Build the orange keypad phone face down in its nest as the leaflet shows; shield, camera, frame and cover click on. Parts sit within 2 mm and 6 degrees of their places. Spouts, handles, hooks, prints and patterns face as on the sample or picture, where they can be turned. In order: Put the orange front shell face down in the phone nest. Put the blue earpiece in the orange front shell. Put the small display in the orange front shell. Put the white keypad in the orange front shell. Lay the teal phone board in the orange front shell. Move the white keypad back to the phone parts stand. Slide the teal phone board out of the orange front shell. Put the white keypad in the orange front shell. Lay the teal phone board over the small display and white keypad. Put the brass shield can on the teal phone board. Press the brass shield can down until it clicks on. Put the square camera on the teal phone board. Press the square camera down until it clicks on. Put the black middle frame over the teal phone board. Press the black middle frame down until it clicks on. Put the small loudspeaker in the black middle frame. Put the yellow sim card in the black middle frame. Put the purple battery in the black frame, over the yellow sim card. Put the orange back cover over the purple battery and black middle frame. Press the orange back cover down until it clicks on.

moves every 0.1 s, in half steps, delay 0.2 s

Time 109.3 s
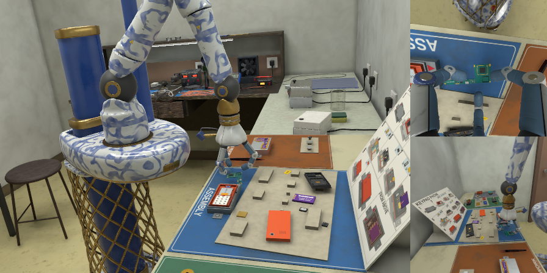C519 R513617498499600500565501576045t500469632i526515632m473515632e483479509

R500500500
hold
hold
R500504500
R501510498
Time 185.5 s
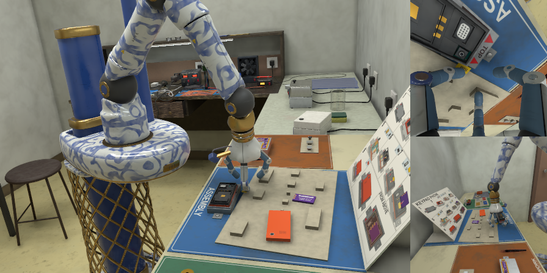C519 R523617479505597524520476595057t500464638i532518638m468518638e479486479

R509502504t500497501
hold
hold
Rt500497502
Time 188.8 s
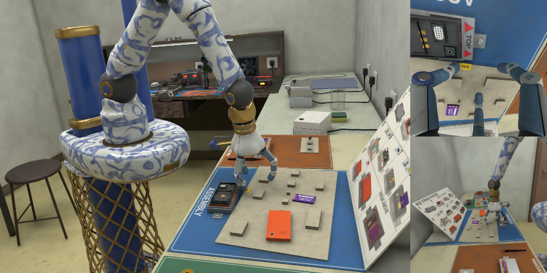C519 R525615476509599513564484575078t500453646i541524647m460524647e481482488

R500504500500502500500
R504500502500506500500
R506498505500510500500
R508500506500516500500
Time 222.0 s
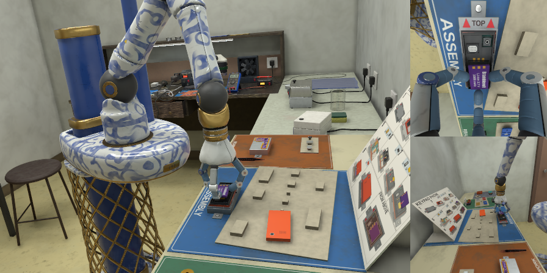C519 R502612453499600495569497428037t500473632i524514633m478512631e483481498

R500508500
R500508500
R500506500
hold
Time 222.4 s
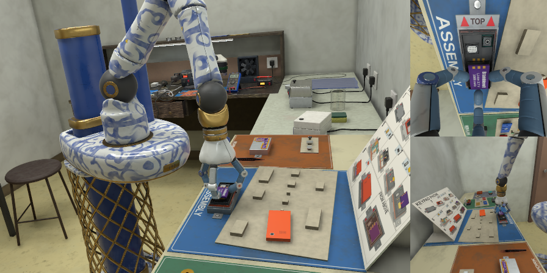C519 R502613454500600492568495427037t500473632i524514633m478512631e484481498

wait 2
Rt500501499i499499499
Rt500500501i499500500
Rt500499500i501501500m499501500
Rt500498500i502501500m498501500
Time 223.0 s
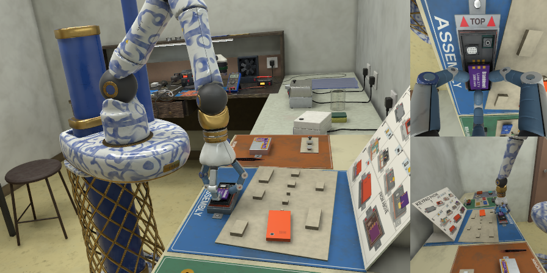C519 R502614454500600492568495427037t500473632i524514633m478512631e484481498

Rt500497499m497502500
Rt500498500m497502501
hold
hold
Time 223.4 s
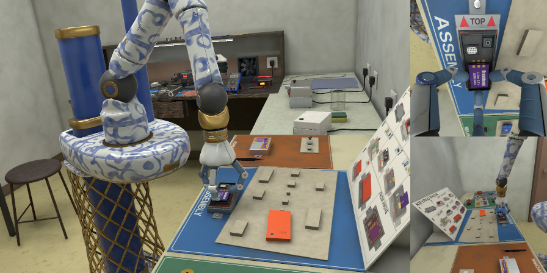C519 R502614454500600492568495427042t500471632i526515633m476514631e484481498

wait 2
R500494500t500507500i495497500m504498500
R499488502t500513500i490494500m509495500
R500490504t500512500i490494500m510494500
R502496505502500501500t500509500i489494500m510494500
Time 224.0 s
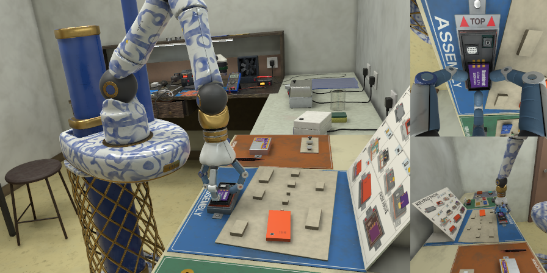C519 R502612454500600492568494427034t500476633i522513633m478513632e483480499

R503498508504500500500t500498499i497498498m502499499
R504500511506500501500t500503496i491495493m508495494
R503500512506500501500t500501500i497498500m503498500
R505500513506500501500
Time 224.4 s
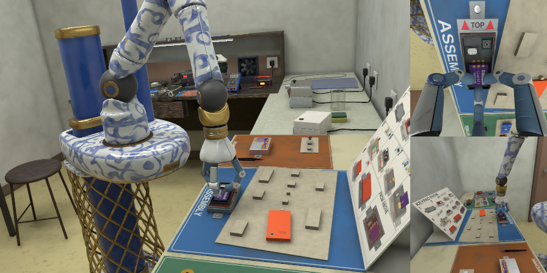C519 R502612455499600495568497427017t500482631i513508631m486508631e483480499

R504500511506500501500t500502502
R505502509504500500500t500503499i496498498m504498498
R503502508504500500500t500509494i488493491m512493491
R500502504t500501499i499499499m502499499
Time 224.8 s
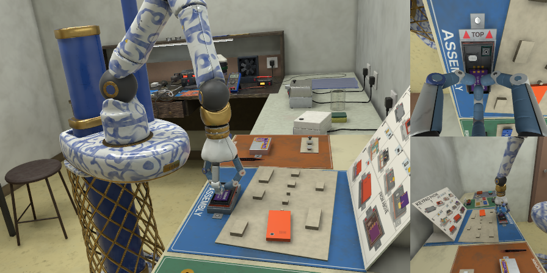C519 R503612458499600499568500427010t500486632i510506632m489506632e483480499

Rt500499502i504502503m497502503
hold
hold
R501504503
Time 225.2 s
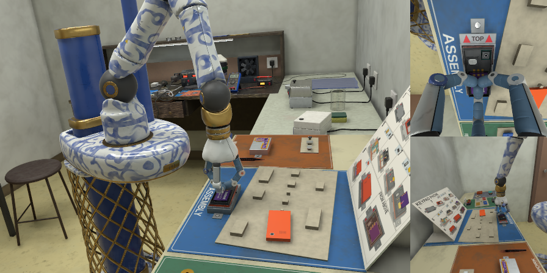C519 R503612459499600500568501427006t500488631i509505631m491505631e483481498

R502508505
R501508503
R500506500
R500504500
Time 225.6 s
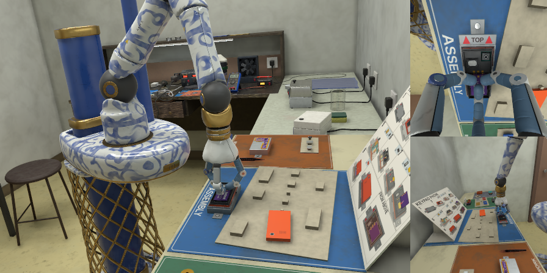C519 R504614459499600500568501427009t500487632i511506633m489506632e484481498

R500504500
hold
R500504500
Ri501501501
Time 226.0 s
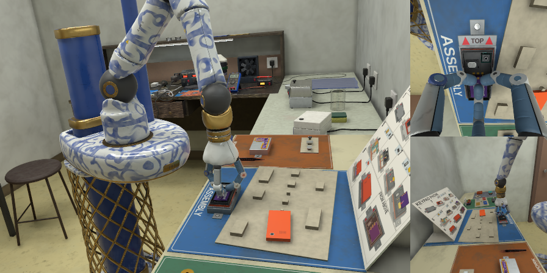C519 R504614459499600500568501427009t500487632i511506632m489506632e484482497

Rt500499501m499501501
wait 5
Ri502502501m498501501
hold
R500500500t500493501i507505501m493504501
R500498500t500485502i513508501m487508501
R500492500t500482502i515509500m485509500
R500486500t500485502i510505500m491505500
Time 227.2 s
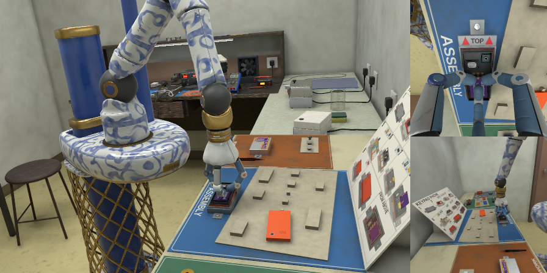C519 R504614459499600500568501427027t500478633i519511633m481511633e484482498

R499482502t500497499i502501500m498501500
R500482500t500504498i498498500m502498500
R498484499t500506498i497498500m503498500
R500486500
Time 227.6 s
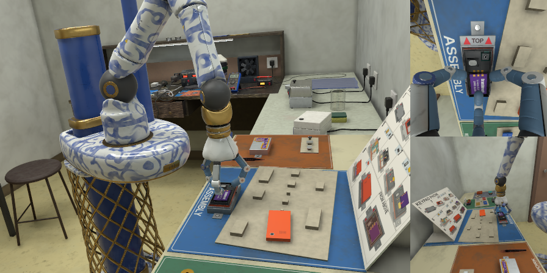C519 R504611459499600500568501427040t500471633i524514633m476514633e482480499

R500492500
R500496500
hold
R500500500
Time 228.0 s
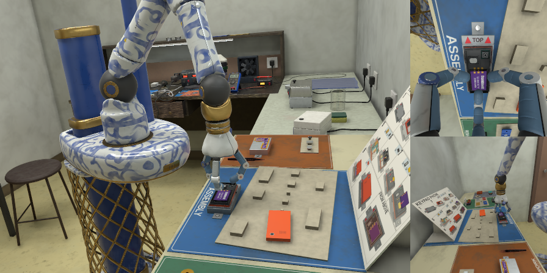C519 R504609459499600500568501427035t500475632i522513633m478512633e481479500

hold
R502496496500504500500t500494500i505503500m495503500
R507488490500514500500t500490505i510506506m490506506
R515484478500530500500t500490506m490506506
R524488463500552500500e528520506
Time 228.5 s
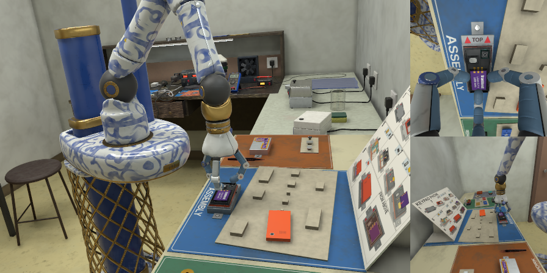C519 R504607458499600500565501424044t500470633i526515634m474514634e481479501

R532494449500570500500e540532503
R538498442500580500500t500499501e546540497
R541500440500584500500e547546493
R541500440500584500500t500500499e546550490
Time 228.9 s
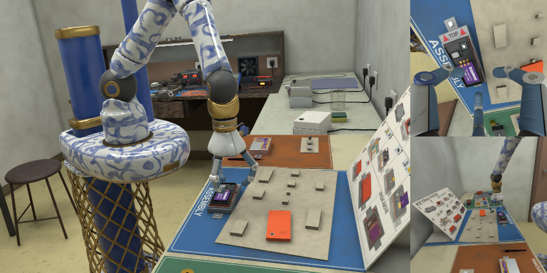C519 R510606450499600501529501404057t500464638i532519638m468518639e489485501

R539500439498584499500t500499500
R539502439498584499500
R539506439498586499500
R539514439498586499500
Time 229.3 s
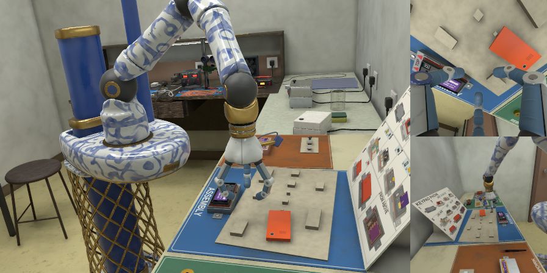C519 R519606436498600501466500406058t500463638i532519638m468518639e499497498

R538522441498582499500
R537526444498576499500
R530526454498564499500
R520518467498544499500
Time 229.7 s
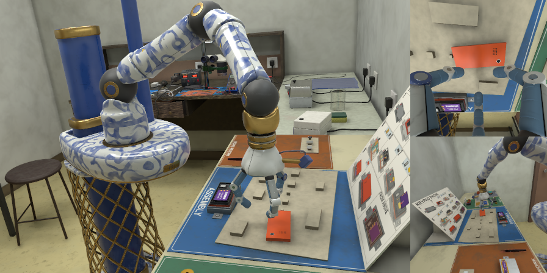C519 R527610423498600501417499444058t500463639i532519638m468518639e505511490

R511510481498524499500e509528491
R505504494498510499500e504512500
Re501500503
hold
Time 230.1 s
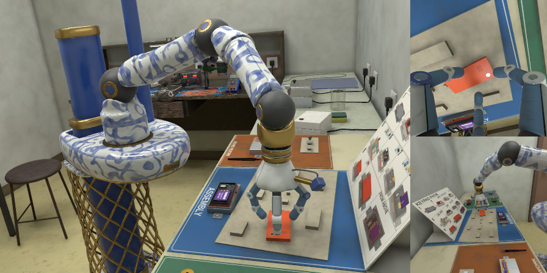C519 R531614417497600501404498471058t500463639i532519638m468518639e507518487

R498498499
hold
hold
R500504500
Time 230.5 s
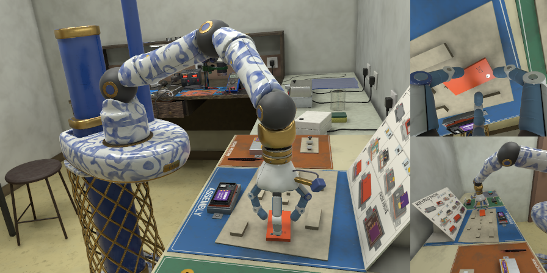C519 R531613417498600501404498471058t500463639i532519638m468518639e507517487

R499510502501500498500
R497512501
R498514499
R500514500
R500512500498500499500
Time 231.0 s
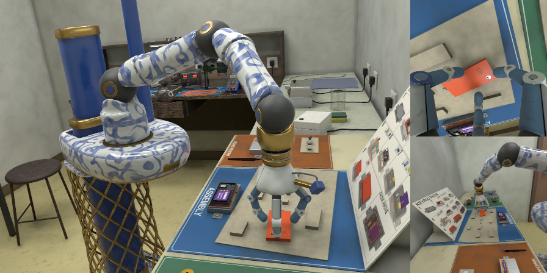C519 R531616417499600501404499471058t500463639i532519638m468518639e507518487

R500510500
hold
R500502500
hold
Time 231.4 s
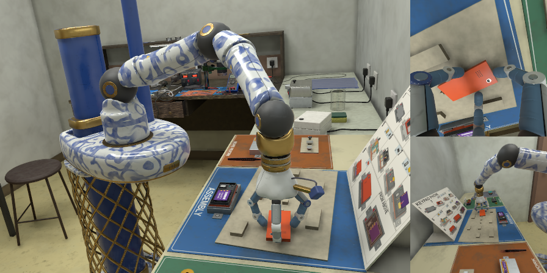C519 R531618417499600501404499471058t500463639i532519638m468518639e508519487

hold
Rt500502498i498499497m502499497
Rt500504496i499499499m501499499
Rt500502499i498499499m502499499
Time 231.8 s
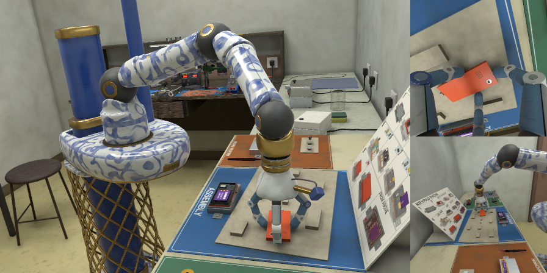C519 R531618417499600501404499471058t500463639i532519638m468518639e508519486

Rt500501500i498499500m502499500
R500498500
hold
hold
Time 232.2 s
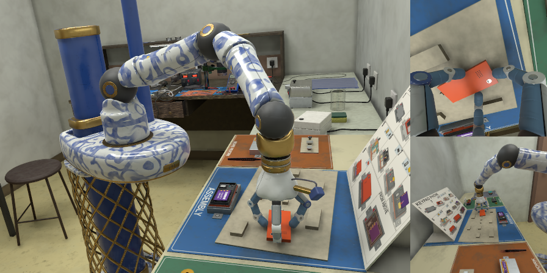C519 R531618417499600501404499471053t500465637i530517637m470517637e507519487

R500498500t500501499
hold
Rm501499499
Ri499499499
